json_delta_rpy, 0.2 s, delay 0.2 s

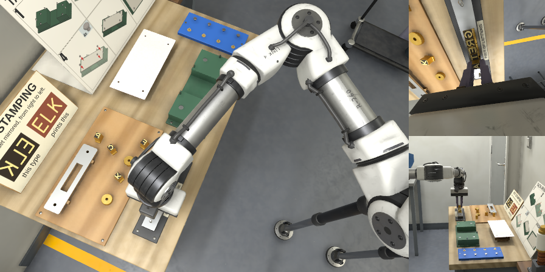R 653 116 53, 0 0 -100, -100 -4 0, 15. Base. Camera 566 232 771, 8 -41 -91, -91 -40 10

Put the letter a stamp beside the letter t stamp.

{"arm": {"position": {"x": -0.6, "y": -0.1, "z": -4.4}, "grip": 0.00}}
